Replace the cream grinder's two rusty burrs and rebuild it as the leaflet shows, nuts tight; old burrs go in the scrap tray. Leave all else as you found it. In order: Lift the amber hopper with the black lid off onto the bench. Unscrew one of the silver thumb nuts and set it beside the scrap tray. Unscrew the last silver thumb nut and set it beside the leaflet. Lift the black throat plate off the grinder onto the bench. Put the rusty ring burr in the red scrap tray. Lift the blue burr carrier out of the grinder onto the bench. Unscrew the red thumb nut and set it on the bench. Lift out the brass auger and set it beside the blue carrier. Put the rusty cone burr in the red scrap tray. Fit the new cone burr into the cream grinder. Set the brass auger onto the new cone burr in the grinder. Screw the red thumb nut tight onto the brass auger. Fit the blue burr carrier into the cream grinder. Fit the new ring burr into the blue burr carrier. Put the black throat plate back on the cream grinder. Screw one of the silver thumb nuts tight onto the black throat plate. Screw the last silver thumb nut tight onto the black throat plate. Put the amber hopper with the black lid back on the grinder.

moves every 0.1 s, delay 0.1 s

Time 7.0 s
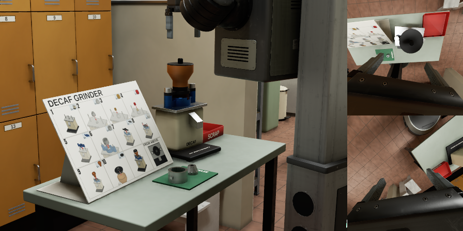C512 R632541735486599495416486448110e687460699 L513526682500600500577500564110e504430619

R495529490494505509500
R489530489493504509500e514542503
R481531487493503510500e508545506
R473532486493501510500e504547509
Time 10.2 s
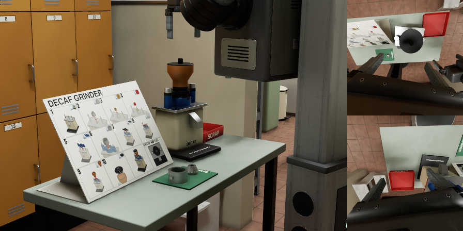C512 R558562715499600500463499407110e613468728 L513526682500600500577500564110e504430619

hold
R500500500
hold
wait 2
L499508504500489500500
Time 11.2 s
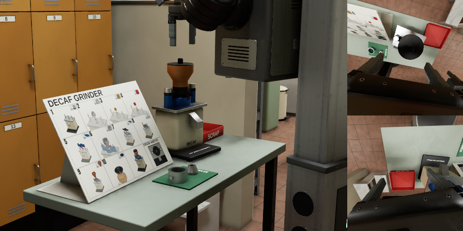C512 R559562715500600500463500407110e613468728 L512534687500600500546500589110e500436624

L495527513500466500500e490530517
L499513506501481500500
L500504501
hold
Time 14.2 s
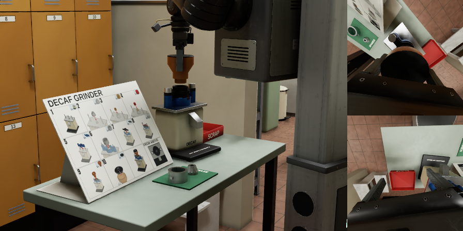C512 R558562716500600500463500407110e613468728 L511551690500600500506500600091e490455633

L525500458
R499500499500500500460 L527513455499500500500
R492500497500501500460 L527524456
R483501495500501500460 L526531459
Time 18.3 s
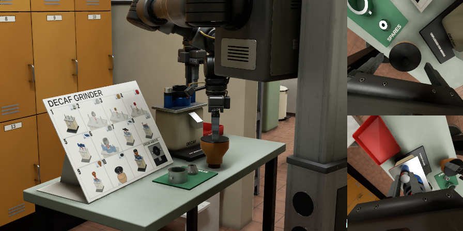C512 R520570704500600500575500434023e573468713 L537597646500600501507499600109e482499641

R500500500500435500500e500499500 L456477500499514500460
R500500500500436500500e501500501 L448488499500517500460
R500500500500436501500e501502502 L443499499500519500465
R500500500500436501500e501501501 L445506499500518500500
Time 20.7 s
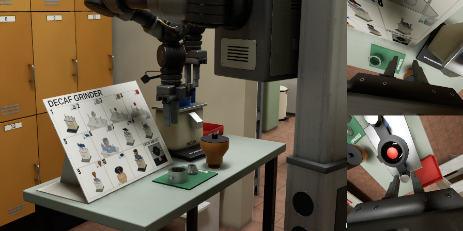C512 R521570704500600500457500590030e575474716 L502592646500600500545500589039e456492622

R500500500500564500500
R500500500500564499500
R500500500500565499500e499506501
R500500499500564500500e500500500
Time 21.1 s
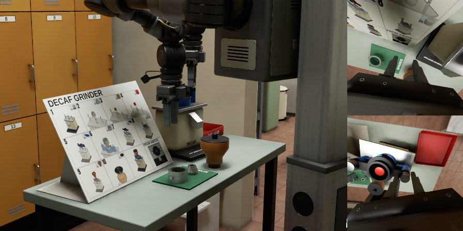C512 R521570704500600500544500590030e576479718 L502592646499600500545500589039e456492622

R500500499500564500500
R500499500500565500500e500500500
R500500500500564500500
R500500500500564500500e498497498
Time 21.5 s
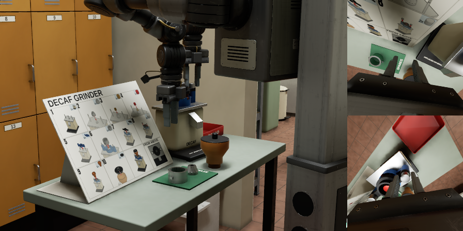C512 R520570704500600499595500533030e576479719 L502592646500600500545500589039e456492622

R500500500500565500500e499498499
R500499500500565500500e499494498
R500500499500564500500
R500500500500564500500e499499499
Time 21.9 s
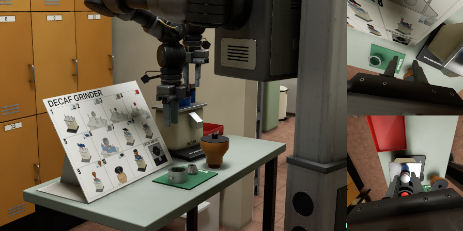C512 R520570704499600500578501438030e576478718 L502592646500600500545500589039e456492622

R500500501500565500500e499499499
R500500500500565500500e499499499
R501500499499565500500e500500500
R501500500499561500487
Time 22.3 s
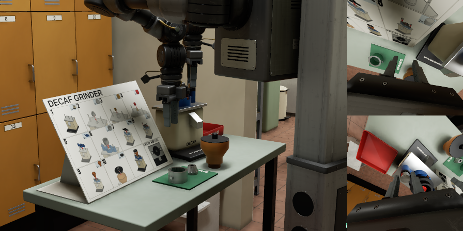C512 R520570704500600501500501400030e575478718 L502592646500600500545500589039e456492622

R500499500500539500500
R500500500500516500500 L500500500
hold
hold
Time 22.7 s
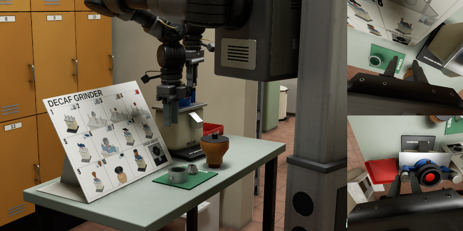C512 R521570704500600500455500411024e576480719 L502592646499600500545500589039e456492622

R500500500500500500500
R500500500500500500490
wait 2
R500500500500475500500
R500500500500450500500e497488495
R500500500500436500500
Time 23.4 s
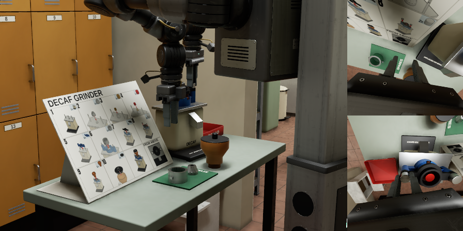C512 R521570704500600500475500403024e576478718 L502592646499600500545500589039e456492622

R500500500500435500500
R500500500500436500500e497487494
R500500500500435500500
R500500500500436500500
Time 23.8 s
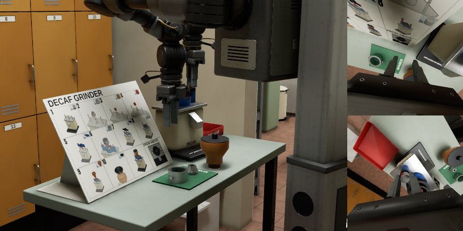C512 R521570704500600500560500420024e574472716 L502592646499600500545500589039e456492622

R500500500500436500500e497486493
R500500500500436500500
R500500500500435500500
R500500500500435501500e499495497
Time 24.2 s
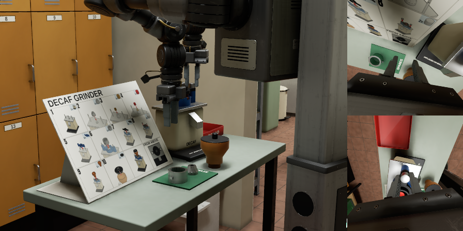C512 R520570704500600499600500496024e573467713 L502592646499600500545500589039e456492622

R500500499500435501500e500500500
R500500500500435501500e501500501
R500500500500436501500e500501501
R500500500500436501500e500500500
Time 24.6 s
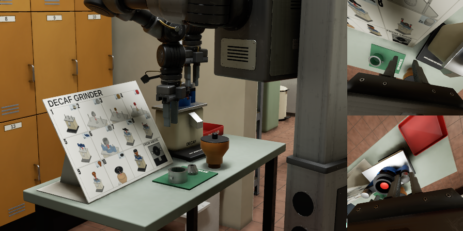C512 R520570704500600500565500576024e572467712 L502592646500600500545500589039e456492622

R500500500500435500500e502502502
R500500500500435500500
R500500500500436500500e501500501
R500500500500436500500
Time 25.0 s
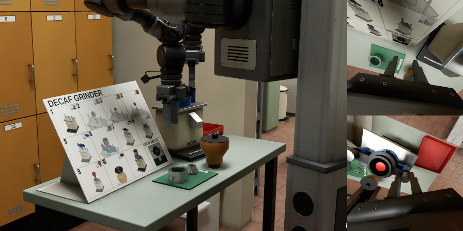C512 R520570704500600500480500598024e572467712 L502592646499600500545500589039e456492622

R500500500500436500500e501503502
R500500500500436500500
R500500500500439500510e502502502
R500500500500460500507
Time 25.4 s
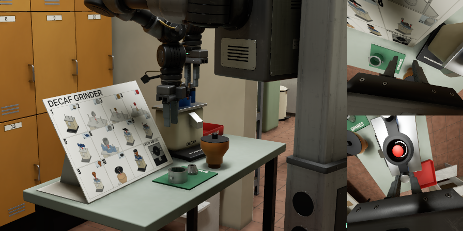C512 R520570704500600500412500547024e572467712 L502592646499600500545500589039e456492622

hold
hold
R500499500500504500500
R500499500500525500500
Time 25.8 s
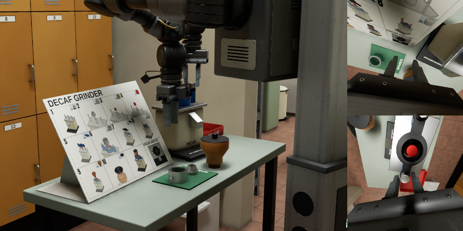C512 R520570704500600500403500524031e573467713 L502592646500600500545500589039e456492622

R501500500500548500500
R501501500500561500500
R500500500500564500500
R500500500500564500500
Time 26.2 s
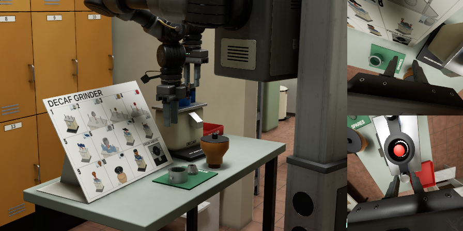C512 R521570704500600500437500578031e574472715 L502592646499600500545500589039e456492622

R500500499500565500500
R500500499500565500500
R500500500500565500500e503511505
R500500501500565500500
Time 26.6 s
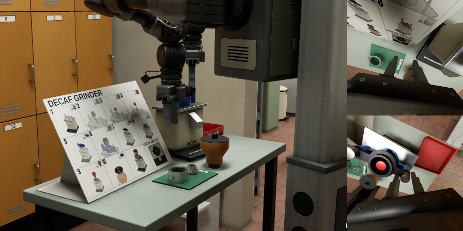C512 R521570704500600500521500598031e576477718 L502592646500600500545500589039e456492622

R500500500500565500500e500500500
R500500499500564500500
R500499499500563500500e498497498
R500500499500563500500
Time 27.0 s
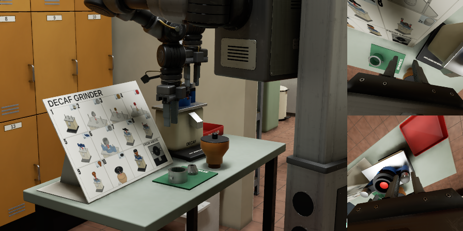C512 R520570704500600500585500553031e576478718 L502592646500600500545500589039e456492622

R500500500500565500500e499498499
R500500500500565500500e499499499
R500499500500564500500e498497498
R500500500500564500500e499499499
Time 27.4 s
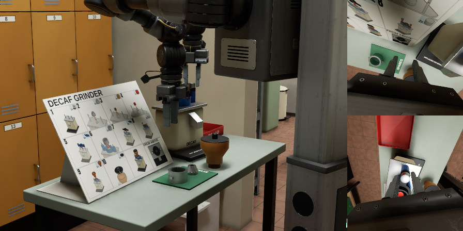C512 R520570704499600500591501458031e576478718 L502592646499600500545500589039e456492622

R500500500500564500500e500500500
R500500500500564500500e500500500
R501500500499565500500
R501500500499565500500e500499500
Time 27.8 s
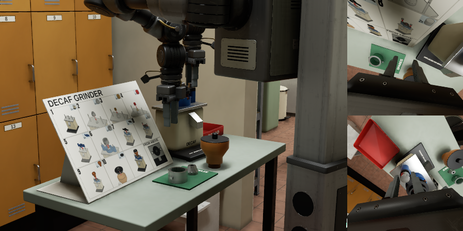C512 R520570704500600501524501403031e576479718 L502592646499600500545500589039e456492622

R500500500500561500487
R500499500500540500500
R500500499500517500500
hold
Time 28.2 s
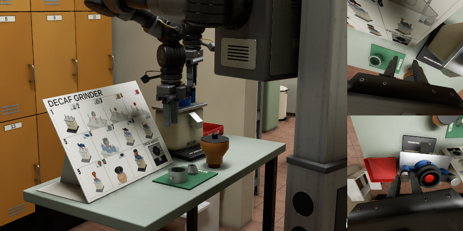C512 R520570704500600500457500410024e576479719 L502592646500600500545500589039e456492622

R500500500500496500500
R500500500500475500500e499492497
R500500500500452500490
R500500500500439500500
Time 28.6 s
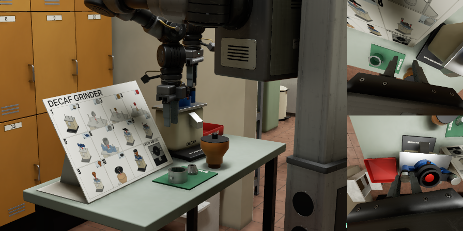C512 R520570704500600500477500403024e575477718 L502592646499600500545500589039e456492622

R500500500500436500500e497486494
R500500500500436500500
R500500500500435500500
R500500500500435500500e497486493
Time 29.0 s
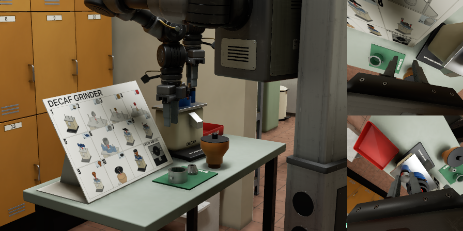C512 R520570704500600500561500420024e574472716 L502592646499600500545500589039e456492622

R500500500500436500500
R500500500500436500500
R500500500500435500500
R500500500500435500500e498495497
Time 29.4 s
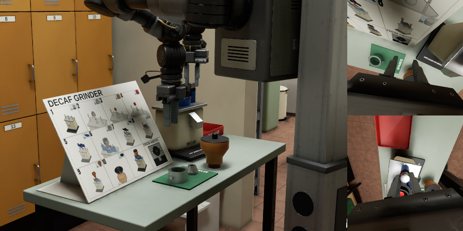C512 R520570704500600499600500497024e573467713 L502592646499600500545500589039e456492622

R500500500500435500500e500501501
R500500500500435501500
R500500500500436501500e501501501
R500500500500436500500
